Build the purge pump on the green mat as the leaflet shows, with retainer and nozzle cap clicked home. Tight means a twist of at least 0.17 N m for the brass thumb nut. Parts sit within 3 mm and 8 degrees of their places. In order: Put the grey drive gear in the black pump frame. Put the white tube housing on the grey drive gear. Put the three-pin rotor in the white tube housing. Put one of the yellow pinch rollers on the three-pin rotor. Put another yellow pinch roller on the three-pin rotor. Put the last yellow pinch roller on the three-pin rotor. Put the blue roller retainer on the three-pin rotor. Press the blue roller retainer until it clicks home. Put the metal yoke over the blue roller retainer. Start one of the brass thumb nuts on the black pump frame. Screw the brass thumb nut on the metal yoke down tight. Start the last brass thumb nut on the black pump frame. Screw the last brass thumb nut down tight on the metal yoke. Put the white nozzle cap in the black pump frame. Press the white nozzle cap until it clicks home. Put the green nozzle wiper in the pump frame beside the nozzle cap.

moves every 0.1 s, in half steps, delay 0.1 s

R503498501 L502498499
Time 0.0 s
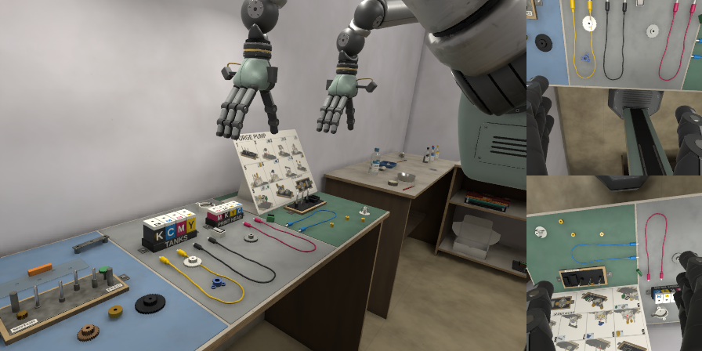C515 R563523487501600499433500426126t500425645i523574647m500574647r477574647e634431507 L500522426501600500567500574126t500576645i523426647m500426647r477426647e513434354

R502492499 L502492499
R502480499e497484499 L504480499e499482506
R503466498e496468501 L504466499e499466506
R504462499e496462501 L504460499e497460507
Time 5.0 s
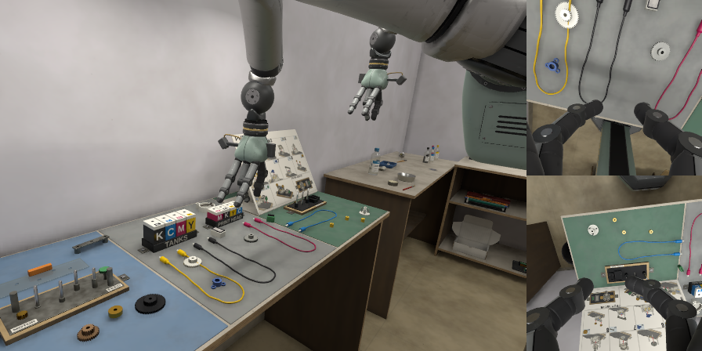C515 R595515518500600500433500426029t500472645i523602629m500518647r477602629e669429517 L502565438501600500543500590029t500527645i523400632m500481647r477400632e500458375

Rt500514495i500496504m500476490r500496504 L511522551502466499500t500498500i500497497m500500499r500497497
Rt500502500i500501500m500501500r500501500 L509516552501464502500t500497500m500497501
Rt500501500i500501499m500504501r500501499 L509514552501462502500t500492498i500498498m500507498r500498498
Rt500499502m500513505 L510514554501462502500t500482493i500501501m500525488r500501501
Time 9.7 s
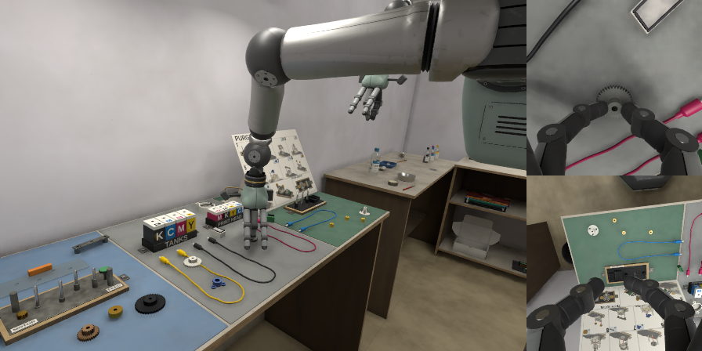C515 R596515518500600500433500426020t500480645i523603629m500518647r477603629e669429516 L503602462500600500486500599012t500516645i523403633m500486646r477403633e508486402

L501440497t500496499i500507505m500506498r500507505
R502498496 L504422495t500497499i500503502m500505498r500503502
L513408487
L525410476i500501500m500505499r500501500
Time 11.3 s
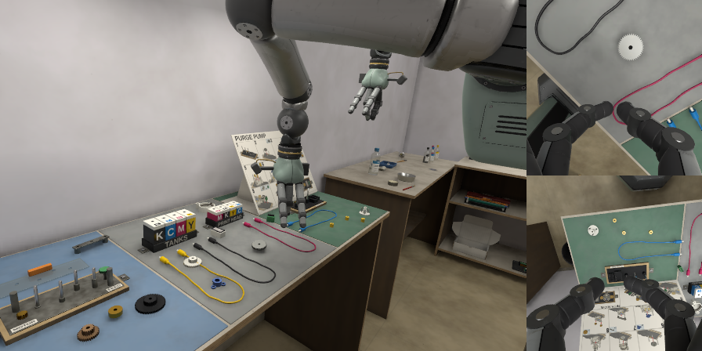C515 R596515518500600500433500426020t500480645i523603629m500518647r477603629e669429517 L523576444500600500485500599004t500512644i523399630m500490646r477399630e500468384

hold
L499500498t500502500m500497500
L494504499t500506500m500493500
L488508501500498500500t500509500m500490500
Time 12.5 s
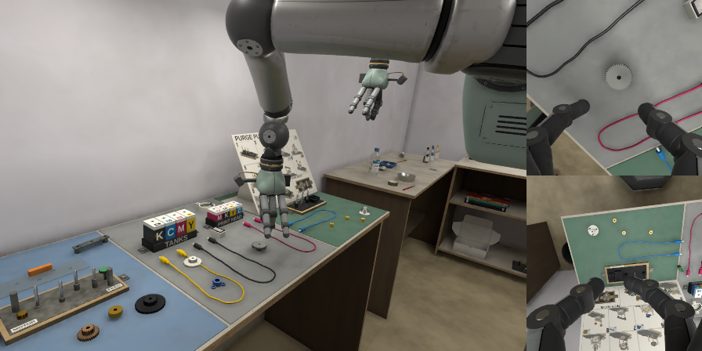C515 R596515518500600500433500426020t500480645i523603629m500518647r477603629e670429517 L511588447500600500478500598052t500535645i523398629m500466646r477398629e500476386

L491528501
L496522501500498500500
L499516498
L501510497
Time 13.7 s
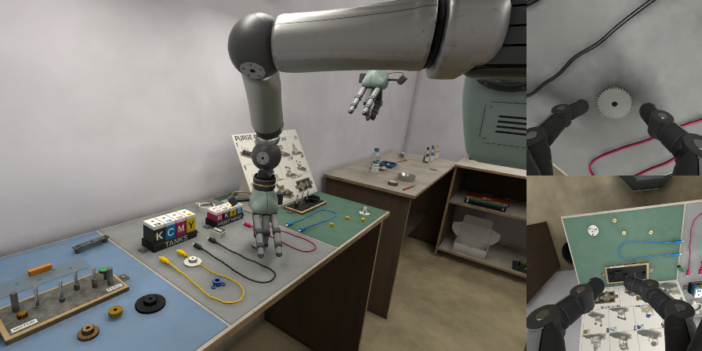C515 R596515518500600500433500426020t500480645i523603629m500518647r477603629e670429517 L509600447500600500477500597053t500536645i523398629m500465646r477398629e501484388

hold
hold
hold
L499500498t500496500m500503500
Lt500493500m500507500
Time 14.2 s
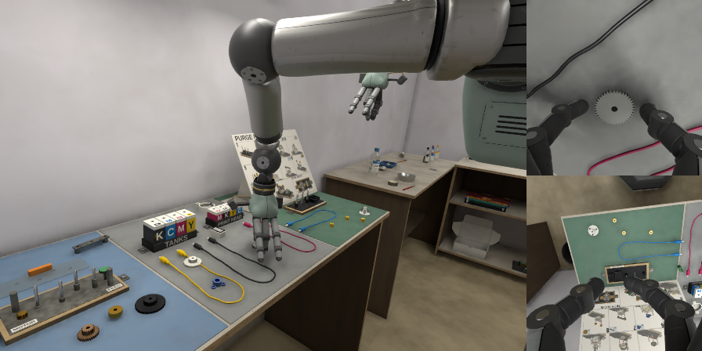C515 R596515518500600500433500426020t500480645i523603629m500518647r477603629e670429517 L509602448500600500477500597053t500536645i523398629m500466646r477398629e502485389

Lt500490500m500510500
Lt500496500m500504500
Lt500495499i500502502m500506499r500502502
Lt500498500i500499500m500501500r500499500
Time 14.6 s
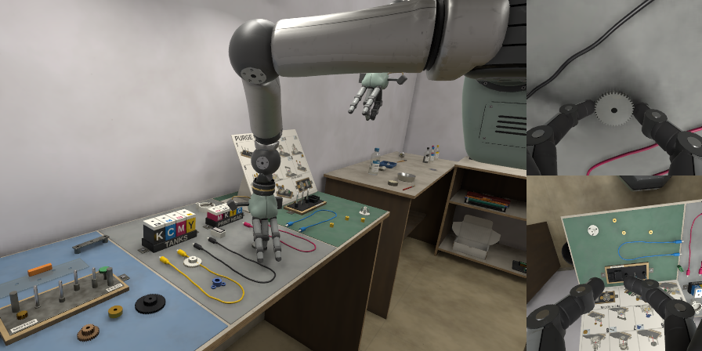C515 R596515518500600500433500426020t500480645i523603629m500518647r477603629e670429517 L509602448500600500477500597038t500529645i523398629m500473646r477398629e502485389

Lt500495500m500504500
Lt500498500i500501500r500501500
Lt500495499i500503502m500509498r500503502
Lt500492498i500505504m500514496r500505504
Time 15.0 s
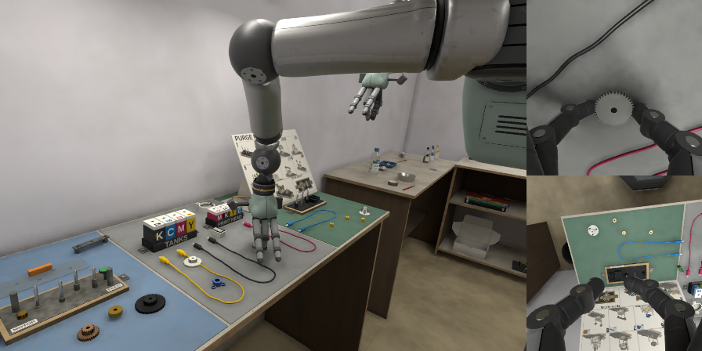C515 R596515518500600500433500426020t500480645i523603629m500518647r477603629e670429517 L509602448500600500477500597035t500527645i523401632m500475647r477401632e502485389

Li500506504m500513496r500506504
Lt500490497i500505504m500514496r500505504
R501500497t500498500m500502500 Li500503502m500513496r500503502
R494508492496498508500 L501486497i500501501r500501501
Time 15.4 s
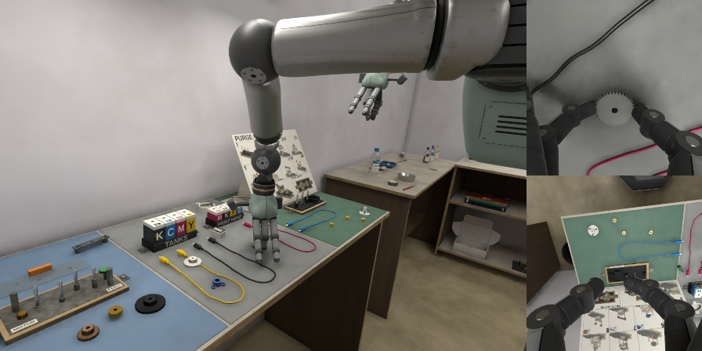C515 R596515518500600500433500426020t500480645i523603629m500518647r477603629e670429517 L509602448500600500477500597033t500527645i523410639m500476646r477410639e502485389

R487516485491496516500 L502472499
R481528479487494523500 L503454501502500499500i500502501r500502501
R474540472483492531500e543570531 L507442500505500494500
R466550468477490540500e554600536 L516440506518500480500
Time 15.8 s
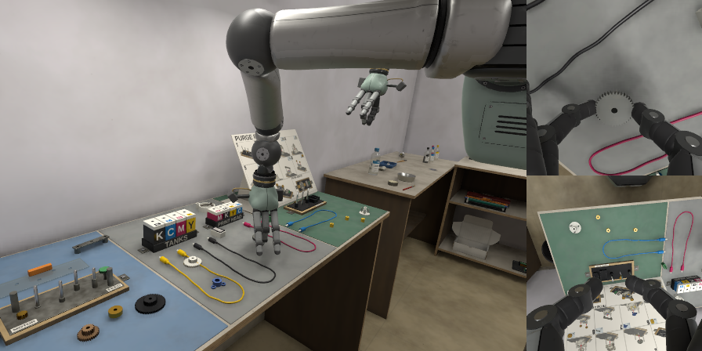C515 R591521513484598490438482424023t500478645i523603629m500520647r477603629e677439521 L510593448502600502477499597033t500526645i523412641m500476646r477412641e500480385

R460560462473488545500e559616532 L526442513531500467500i500503502r500503502
R454564458471486549500 L530452518538502460500
R452564458469486550500 L532466519542502454500
R452564458469488550500 L532472519543500453500e493534422
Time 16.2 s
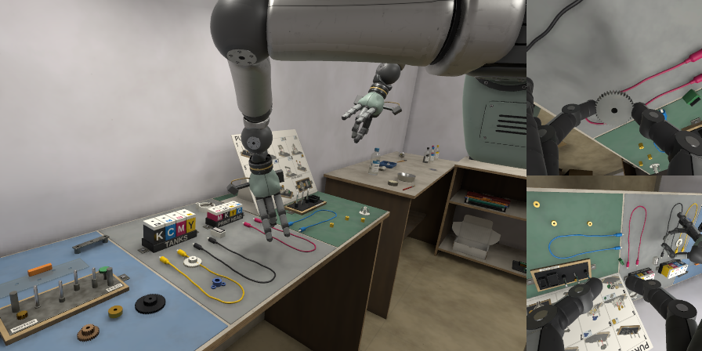C515 R582533506457585470455451426023t500478645i523603629m500520647r477603629e687457526 L516583452525594523475483595033t500526645i523414642m500476646r477414642e497479371

R453566460472488551500 L532474519543500453500
R453568460472488551500 L535476519543500453500i500499499r500499499
R453568460470488552500 L534476521544500455500
R453568460470488552500 L534476521543500456500i500500499r500500499
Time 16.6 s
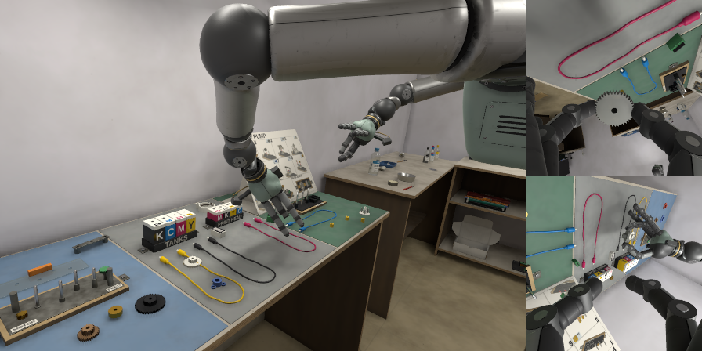C515 R571547497434556449484424437023t500478645i523603629m500520647r477603629e690472527 L524577457553568550465464587033t500526645i523415642m500476646r477415642e496488356

R451570461470488552500 L534476521542500454500i500502501r500502501
R450568459472488548500 L536478521543502456500i500504502r500504502
R452564455475488544500 L536480521541500457500i500505502r500505502
R454546454481492535500e417604485 L531482517536500463500
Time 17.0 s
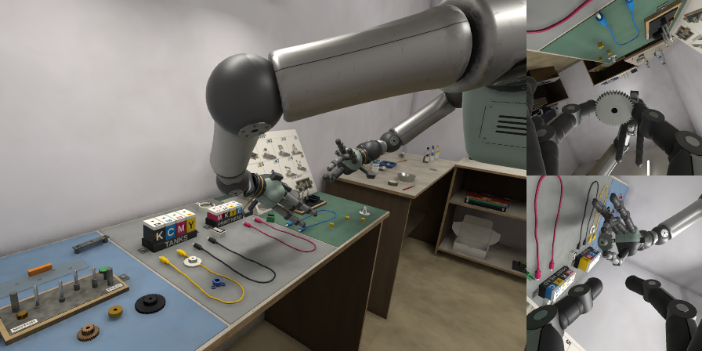C515 R558563487426514434523413457023t500478645i523603629m500520647r477603629e670497530 L532571464571525566450452572033t500526645i523418644m500476646r477418644e501507351

R455532453485496525500e430582480 L527484511530500470500i500503501r500503501
R459514458493498515500 L520488508521500478500
R465506463 L513492505513500487500
R474500472 L509494503507500493500
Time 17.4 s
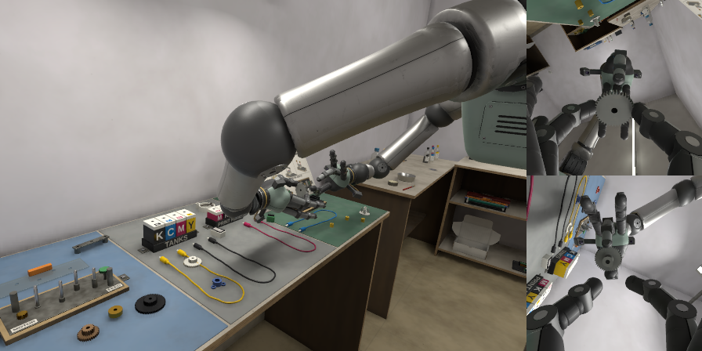C515 R549567478427500431534413463023t500478645i523603629m500520647r477603629e659509526 L536568466573502568442450564033t500526645i523421644m500476646r477421644e505517352

R482500481500500500500
R492498488
hold
R502498499
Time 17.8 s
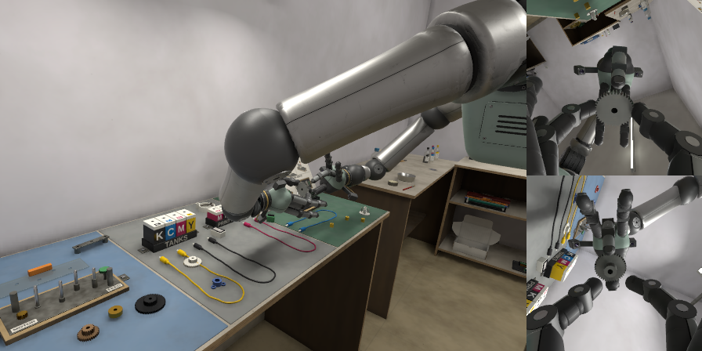C515 R546567476427500431534413464023t500478645i523603629m500520647r477603629e656510526 L536568466573500568441450563033t500526645i523421644m500476646r477421644e505518352

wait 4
R503498501
hold
hold
hold
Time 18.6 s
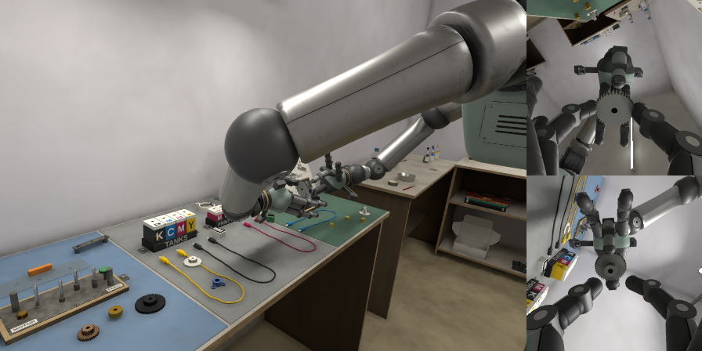C515 R547567476427500431534413463023t500478645i523603629m500520647r477603629e657510526 L536568466573500568441450563033t500526645i523421644m500476646r477421644e505518352

R496502491
R490506485
R489506484
R488502486
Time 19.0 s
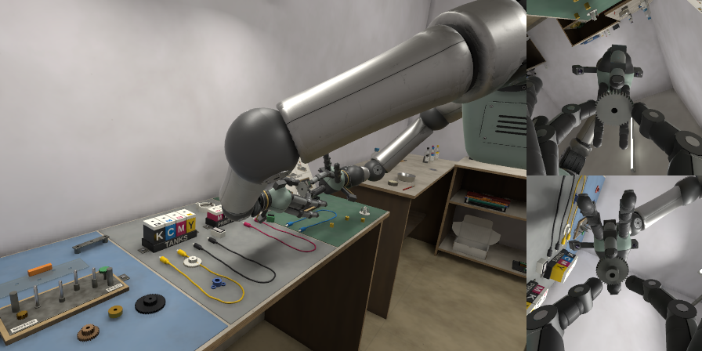C515 R545568474427500431534413464023t500478645i523603629m500520647r477603629e655511525 L536568466573500568441450563033t500526645i523421644m500476646r477421644e505518352

R489500488
R492500488
R497498492
hold
